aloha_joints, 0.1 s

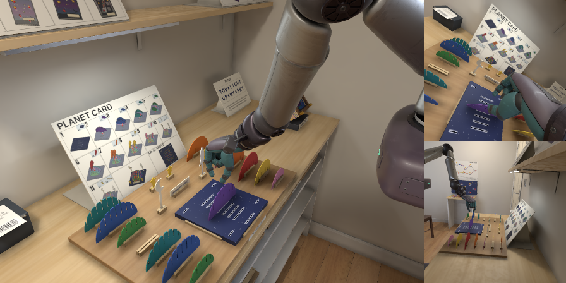R joints -55 68 -43 120 -15 -32 69, 502 84 167, 8 1 -100, 99 -13 8, 11, tips 15 29 125, 15 65 125, 7 43 74, -10 39 65, -22 39 57. Torso joints 887. Base. Camera 151 656 632, 48 -74 -48, -84 -55 1
[-0.962, 1.182, -0.759, 2.100, -0.266, -0.558, 1.201, 0.11, 0.015, 0.029, 0.125, 0.015, 0.065, 0.125, 0.007, 0.043, 0.074, -0.010, 0.039, 0.065, -0.022, 0.039, 0.057, 0.887, 0.000, 0.000, 0.000]

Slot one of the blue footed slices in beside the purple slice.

[-1.178, 1.180, -0.754, 2.047, -0.145, -0.377, 1.252, 0.11, 0.015, 0.029, 0.125, 0.015, 0.065, 0.125, 0.006, 0.043, 0.074, -0.010, 0.040, 0.066, -0.021, 0.040, 0.058, 0.886, 0.000, 0.000, 0.000]
